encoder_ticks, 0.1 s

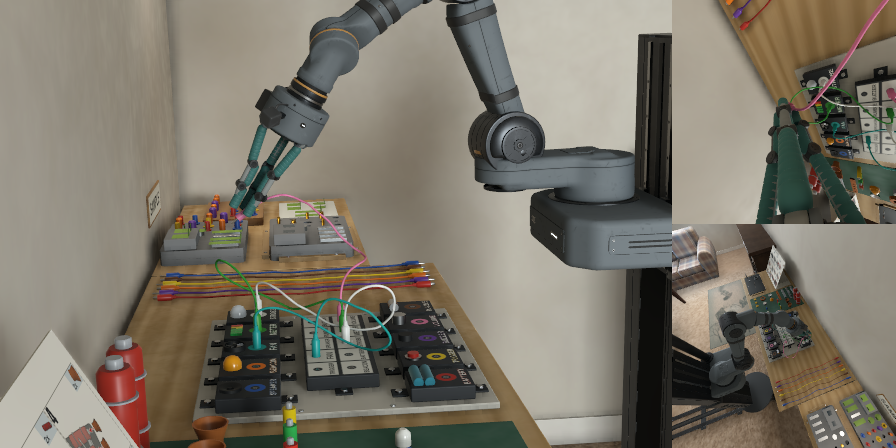R joints -4 -6 10 116 -26 28 91, 662 47 209, 53 -5 -85, -81 -31 -49, 15. Torso joints 711. Camera 596 1640 515, -5 -98 -21, -100 6 -3
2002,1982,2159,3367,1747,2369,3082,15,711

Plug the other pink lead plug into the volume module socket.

2010,1917,2134,3309,1770,2558,2931,0,711
